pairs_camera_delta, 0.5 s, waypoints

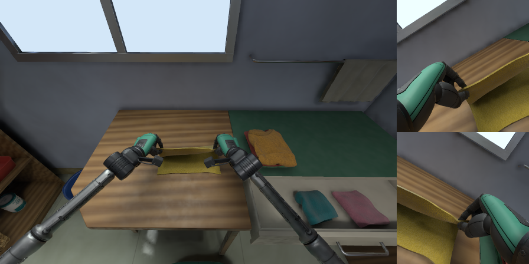R 71 71 650, -23 37 90, -5 -93 37, 0, tips 14 42 123, 17 52 125, 6 45 63, -10 43 56, -22 42 51. L -156 70 652, 22 37 90, -4 93 -37, 0, tips 16 -38 123, 17 -55 125, 7 -45 63, -10 -43 56, -22 -42 51. Base. Head 0 41. Camera 1375, 0 -71 -70

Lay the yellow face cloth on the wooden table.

R: position x=+1 y=+40 z=+6 rotation rx=+7.6 ry=-0.1 rz=+0.5 thumb thumb_x=+6 thumb_y=+32 thumb_z=-18 index index_x=+6 index_y=-32 index_z=-19 middle middle_x=+0 middle_y=+0 middle_z=+0 ring ring_x=+0 ring_y=+0 ring_z=+0 little little_x=+0 little_y=+0 little_z=+0 | L: position x=+1 y=+41 z=+6 rotation rx=+7.6 ry=+0.2 rz=-0.1 thumb thumb_x=+4 thumb_y=-33 thumb_z=-17 index index_x=+6 index_y=+33 index_z=-19 middle middle_x=+0 middle_y=+0 middle_z=+1 ring ring_x=-1 ring_y=+1 ring_z=+0 little little_x=+0 little_y=+0 little_z=+0 | base forward=+0 left=+0 turn_left=+0.0 | head pan=-0.1 tilt=+0.0
